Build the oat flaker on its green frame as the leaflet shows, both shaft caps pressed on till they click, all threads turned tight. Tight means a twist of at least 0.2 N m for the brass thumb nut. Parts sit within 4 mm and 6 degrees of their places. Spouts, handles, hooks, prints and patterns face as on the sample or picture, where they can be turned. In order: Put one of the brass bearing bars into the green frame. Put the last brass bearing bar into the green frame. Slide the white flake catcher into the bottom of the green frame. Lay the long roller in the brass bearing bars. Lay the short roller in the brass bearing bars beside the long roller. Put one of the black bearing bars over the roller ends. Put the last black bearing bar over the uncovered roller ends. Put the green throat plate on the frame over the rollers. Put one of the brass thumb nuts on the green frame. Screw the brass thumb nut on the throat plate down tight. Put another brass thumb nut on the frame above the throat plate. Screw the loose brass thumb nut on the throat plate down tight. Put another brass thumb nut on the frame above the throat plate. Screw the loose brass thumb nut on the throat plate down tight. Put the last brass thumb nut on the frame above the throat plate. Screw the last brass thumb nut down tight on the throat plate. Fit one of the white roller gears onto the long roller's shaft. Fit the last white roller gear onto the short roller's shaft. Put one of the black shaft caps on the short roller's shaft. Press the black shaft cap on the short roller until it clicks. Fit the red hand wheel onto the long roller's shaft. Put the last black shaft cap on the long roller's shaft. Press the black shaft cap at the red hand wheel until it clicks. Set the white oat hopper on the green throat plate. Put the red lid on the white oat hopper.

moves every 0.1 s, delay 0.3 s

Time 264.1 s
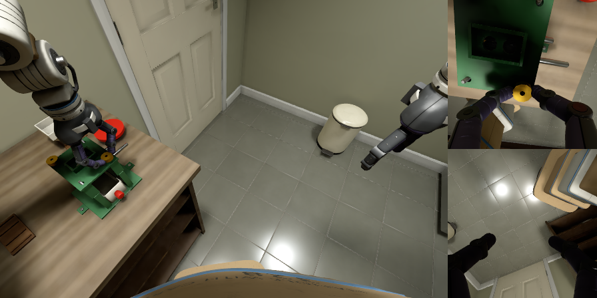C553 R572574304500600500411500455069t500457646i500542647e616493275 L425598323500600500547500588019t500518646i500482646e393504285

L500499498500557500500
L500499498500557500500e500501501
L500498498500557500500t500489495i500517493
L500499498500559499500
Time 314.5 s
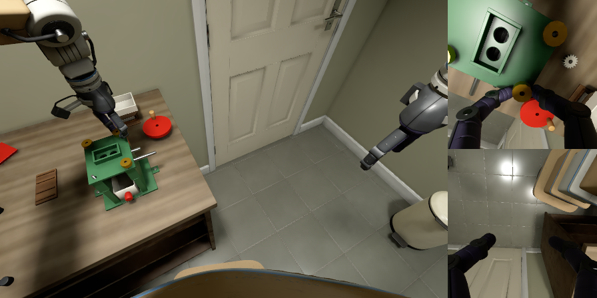C553 R572574305500600500411500455069t500457646i500542647e616493276 L426599344500600500424500565019t500518646i500482646e408510294

L500500499500559500500i500510497e502503501
L501500499500559500500t500494498i500514496
L501500499500559499500t500491497i500517494e502501501
L501500499500560499500t500490496i500519493e500503501
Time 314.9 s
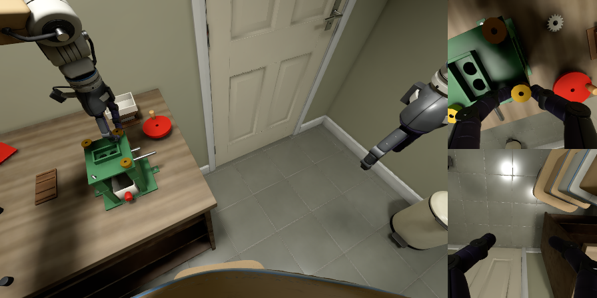C553 R572574305500600500411500455069t500457646i500542647e616494276 L426599344500600500508500600019t500517646i500481646e408511294

L500500499501559499500t500491497e499503501
L500500499501558500500i500518494e501502501
L500500499501559500500
L501500499500560500500e504498500
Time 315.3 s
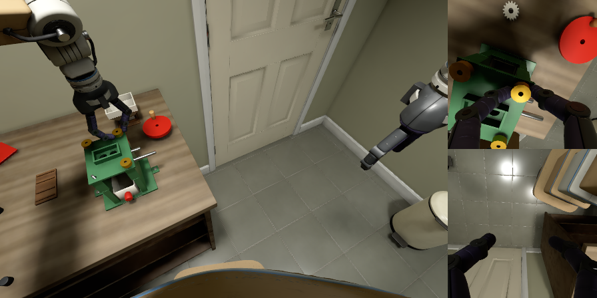C553 R572574305500600500411500455069t500457646i500542647e616493276 L426599344500600499573500568019t500516646i500481646e409511294

L500500499500559500500
L500500499500556499500t500492497i500516495
L500500499500536499500i500515495
L501500499500514500500t500492497i500514495
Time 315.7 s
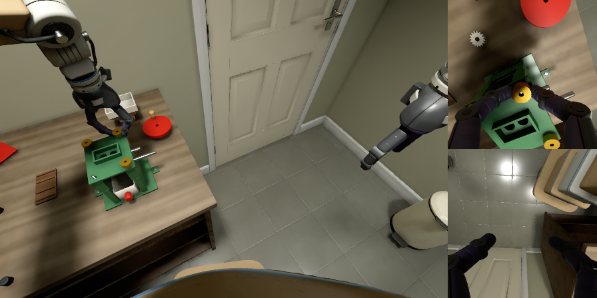C553 R572574305500600500411500455069t500457646i500542647e616493276 L426599344499600500598501482019t500517646i500481646e409509294

hold
Li500513496
Lt500494498i500510497
L501500499500498499500t500498499i500504499
